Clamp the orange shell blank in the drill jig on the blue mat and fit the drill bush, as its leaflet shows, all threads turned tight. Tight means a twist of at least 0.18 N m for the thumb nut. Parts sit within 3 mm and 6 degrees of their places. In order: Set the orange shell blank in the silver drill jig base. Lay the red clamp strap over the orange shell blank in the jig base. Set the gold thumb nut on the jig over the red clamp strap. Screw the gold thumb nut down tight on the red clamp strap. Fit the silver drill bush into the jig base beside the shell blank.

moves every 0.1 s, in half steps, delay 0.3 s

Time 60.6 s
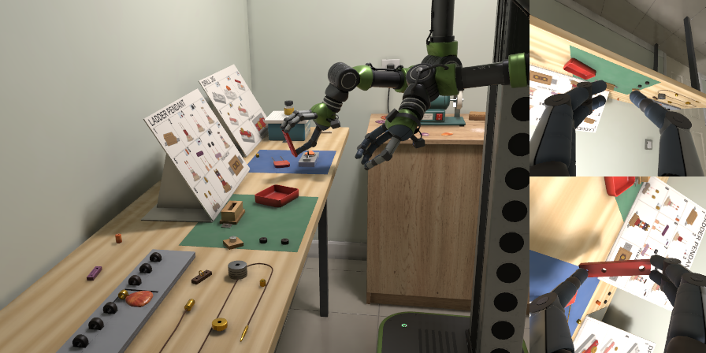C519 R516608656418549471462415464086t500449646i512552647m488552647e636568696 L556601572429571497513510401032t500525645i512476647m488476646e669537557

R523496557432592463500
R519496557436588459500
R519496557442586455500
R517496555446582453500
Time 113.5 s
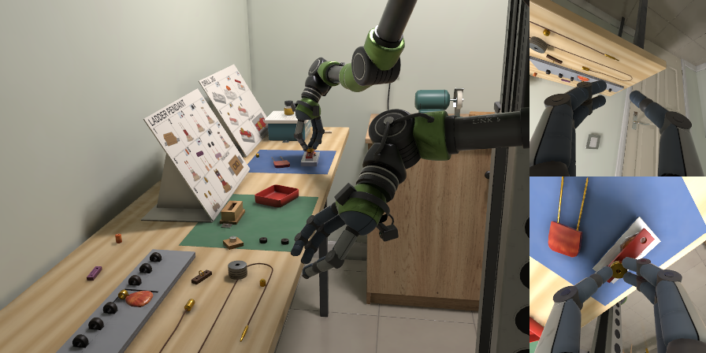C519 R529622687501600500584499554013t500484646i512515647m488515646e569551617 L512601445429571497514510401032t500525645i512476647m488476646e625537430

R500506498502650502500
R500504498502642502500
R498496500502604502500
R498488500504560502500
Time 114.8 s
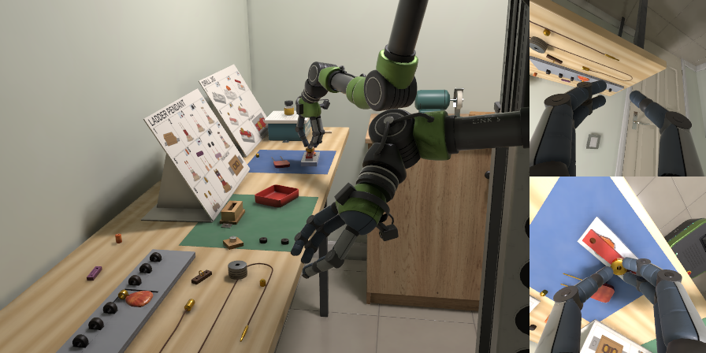C519 R529620687500600500565500424013t500485646i512515647m488514647e574563595 L512601445429571497514510401032t500525645i512476647m488476646e625537430

R500498498500372502500
R500498498500358502500
R498496500500352502500
R498496500500348502500
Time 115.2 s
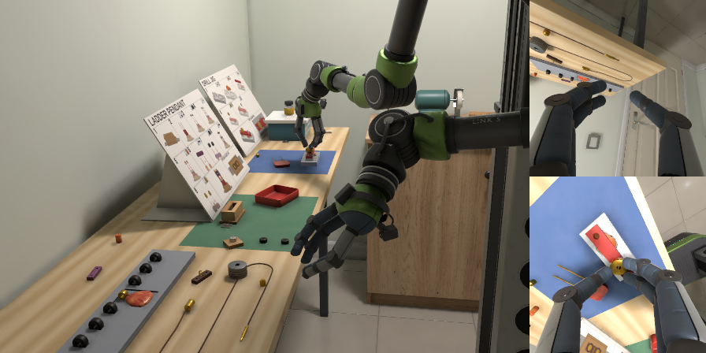C519 R529620687501600500582499442013t500484646i512515647m488514647e574562597 L512601445429571497514510401032t500525645i512476647m488476646e625537430

R500496500498348502500
R500498498498360502500
R500508496498402502500
R500514496498460502500
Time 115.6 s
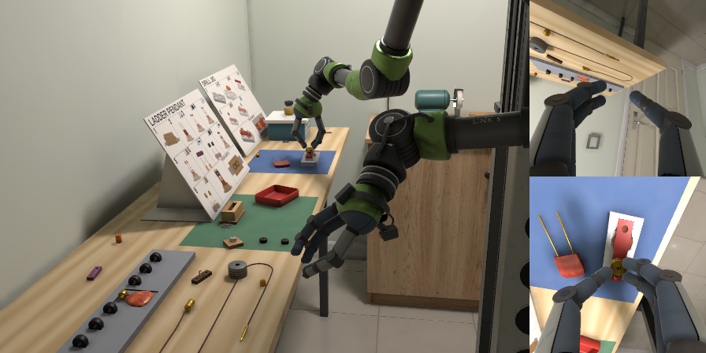C519 R529620687501600501598499522013t500484646i512515647m488514647e572557609 L512601445429571497514510401032t500525645i512476647m488476646e625537430

R500514496500536500500
R500508498500596498500
R500506498500634500500t500501500
R500506498500650500500
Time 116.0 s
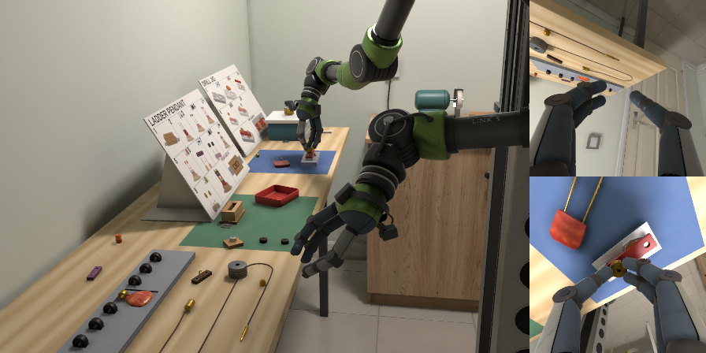C519 R529622687500600500566500575013t500484646i512515647m488515647e568549620 L512601445429571497514510401032t500525645i512476647m488476646e625537430

R500506498500654502500
R500504498500652502500
R500504498502648502500
R500504498502640502500
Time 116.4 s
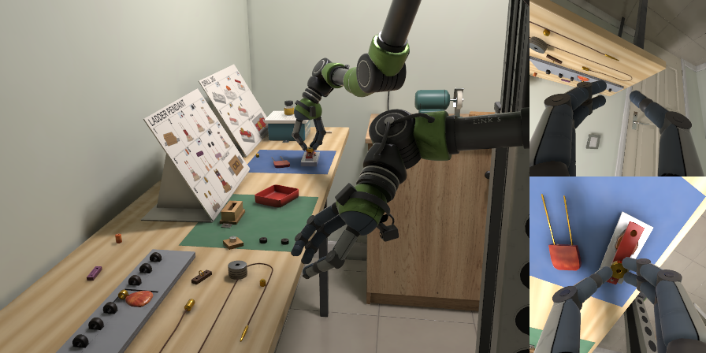C519 R529622687501600500597499523014t500484645i512515647m488515646e572556610 L512601445429571497514510401032t500525645i512476647m488476646e625537430

R498494498504602502500
R498486498504552502500t500501500
R498486498502482502500m500498500
R500490498502424502500m500499500
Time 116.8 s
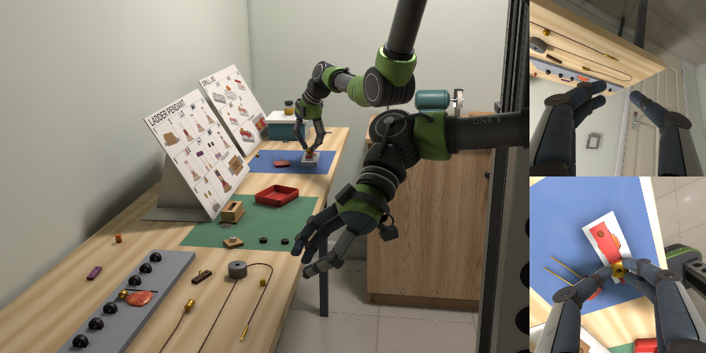C519 R529622687501600499581498442014t500484645i512515647m488515647e574562598 L512601445429571497514510401032t500525645i512476647m488476646e625537430

R500494500500382502500
R500496500500362502500
R498496500500352502500m500501500
R498496500500350502500
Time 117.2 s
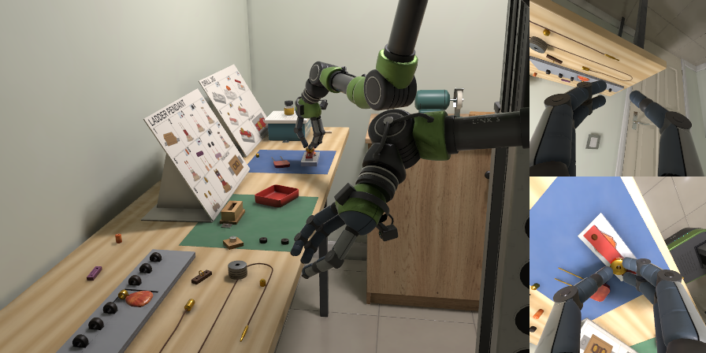C519 R529621687501600499578499437012t500485645i512515647m488514647e574563596 L512601445429571497514510401032t500525645i512476647m488476646e625537430

R498496500500350502500
R500496498500350502500
R500502496498384502500
R500512496
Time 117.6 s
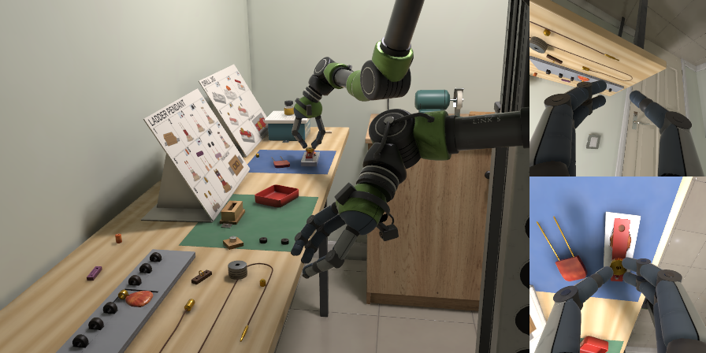C519 R529621687501600500600499503012t500485645i512515647m488514647e572558607 L512601445429571497514510401032t500525645i512476647m488476646e625537430

R500516498498508500500
R500510498500574500500
R502506498502622500500t500499500
R502506498500644500500m500499500
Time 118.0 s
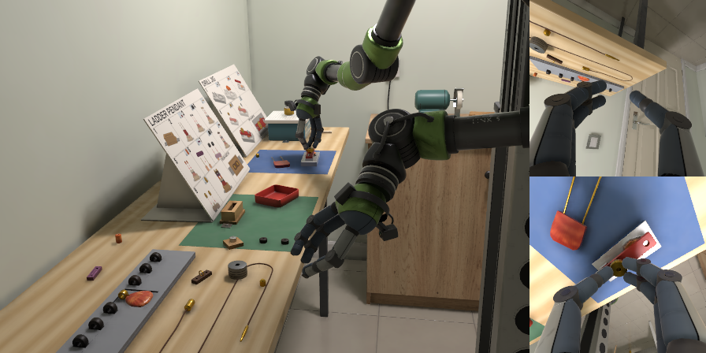C519 R528621687500600500567500575013t500485645i512515647m488515647e568549619 L512601445429571497514510401032t500525645i512476647m488476646e625537430

R502506498500652500500
R500504498500654502500
R500504498502650502500
R500504498502646502500t500501500m500498500
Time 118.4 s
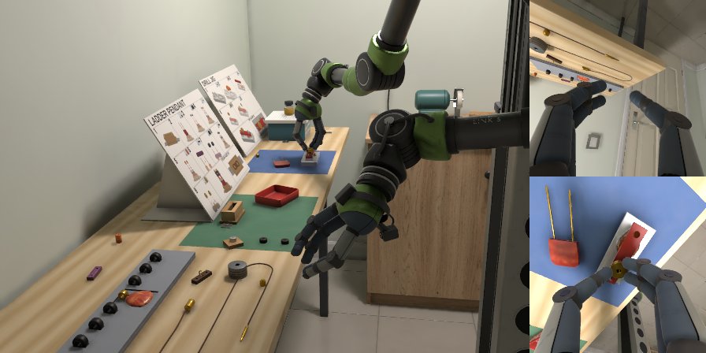C519 R529622687501600500595499531014t500484645i512515647m488515647e571555611 L512601445429571497514510401032t500525645i512476647m488476646e625537430

R498498498504618502500
R498488498504574502500
R498486500502510502500m500498500
R498488500500446502500m500499500
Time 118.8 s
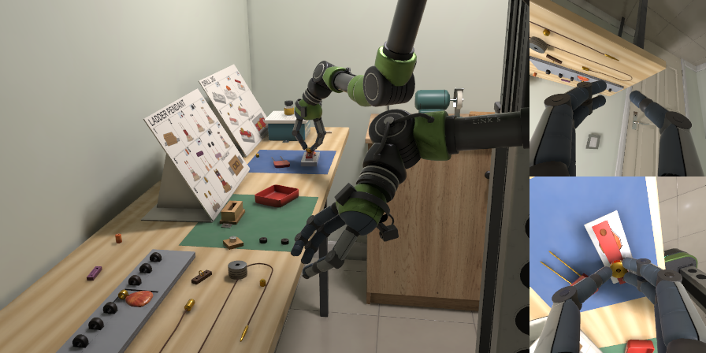C519 R529622687501600499586498448014t500484645i512515647m488515647e574562598 L512601445429571497514510401032t500525645i512476647m488476646e625537430

R500492500500398500500
R500496498500368502500m500501500
R500496498502356502500
R498496500500350504500
